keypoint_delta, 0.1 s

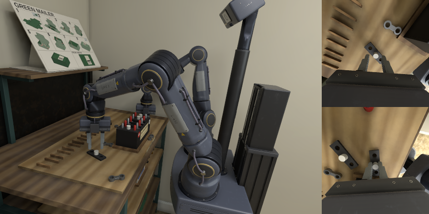R -55 415 1009, 0 100 0, 100 0 7, 17. L -228 390 675, 0 100 0, 98 0 22, 36. Base. Camera 449, 3 29 96, 100 -10 0

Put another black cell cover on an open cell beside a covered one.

R500498500508500501492500500 L500500500 B500500500
